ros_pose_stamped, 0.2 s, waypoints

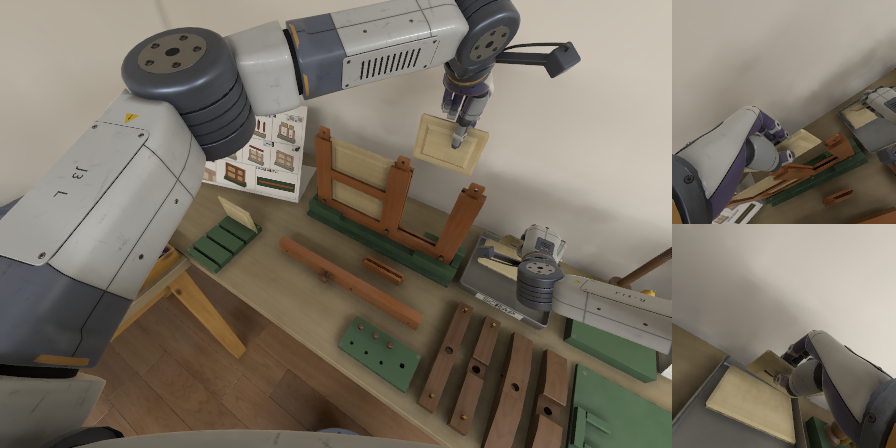R 578 -432 111, 46 -27 -85, 73 -43 53, 5, tips 16 37 125, 21 57 126, 3 57 125, -10 41 66, -21 39 60. L 602 -188 394, -4 1 -100, -87 50 5, 5, tips 15 -36 126, 21 -55 126, 3 -55 125, -10 -40 66, -22 -39 59. Base. Head 4 50. Camera 128 6 696, 64 5 -77, 7 -100 0
right_pose: {position: {x: 0.5778, y: -0.4322, z: 0.1109}, orientation: {x: 0.836, y: 0.475, z: 0.139, w: 0.239}}
right_gripper: {position: 0.0047}
right_thumb: {thumb_x: 0.0157, thumb_y: 0.0373, thumb_z: 0.1249}
right_index: {index_x: 0.0208, index_y: 0.0572, index_z: 0.1259}
right_middle: {middle_x: 0.0032, middle_y: 0.0566, middle_z: 0.1255}
right_ring: {ring_x: -0.0097, ring_y: 0.0405, ring_z: 0.0659}
right_little: {little_x: -0.0213, little_y: 0.0390, little_z: 0.0599}
left_pose: {position: {x: 0.6025, y: -0.1881, z: 0.3938}, orientation: {x: 0.502, y: -0.864, z: -0.018, w: 0.016}}
left_gripper: {position: 0.0048}
left_thumb: {thumb_x: 0.0151, thumb_y: -0.0356, thumb_z: 0.1257}
left_index: {index_x: 0.0211, index_y: -0.0554, index_z: 0.1255}
left_middle: {middle_x: 0.0030, middle_y: -0.0554, middle_z: 0.1251}
left_ring: {ring_x: -0.0096, ring_y: -0.0402, ring_z: 0.0662}
left_little: {little_x: -0.0215, little_y: -0.0392, little_z: 0.0592}
base: {forward: 0.0000, left: 0.0000, turn_left: 0.000}
head: {pan: 0.071, tilt: 0.874}

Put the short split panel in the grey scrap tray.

right_pose: {position: {x: 0.5771, y: -0.4334, z: 0.1070}, orientation: {x: 0.836, y: 0.475, z: 0.139, w: 0.240}}
right_gripper: {position: 0.0000}
right_thumb: {thumb_x: 0.0160, thumb_y: 0.0601, thumb_z: 0.1161}
right_index: {index_x: 0.0201, index_y: 0.0454, index_z: 0.1215}
right_middle: {middle_x: 0.0044, middle_y: 0.0460, middle_z: 0.1200}
right_little: {little_x: -0.0211, little_y: 0.0390, little_z: 0.0600}
left_pose: {position: {x: 0.6015, y: -0.1885, z: 0.3941}, orientation: {x: 0.502, y: -0.864, z: -0.017, w: 0.015}}
left_gripper: {position: 0.0000}
left_thumb: {thumb_x: 0.0157, thumb_y: -0.0602, thumb_z: 0.1167}
left_index: {index_x: 0.0201, index_y: -0.0418, index_z: 0.1199}
left_middle: {middle_x: 0.0046, middle_y: -0.0460, middle_z: 0.1204}
left_ring: {ring_x: -0.0096, ring_y: -0.0397, ring_z: 0.0655}
left_little: {little_x: -0.0205, little_y: -0.0387, little_z: 0.0593}
base: {forward: -0.0001, left: -0.0003, turn_left: 0.000}
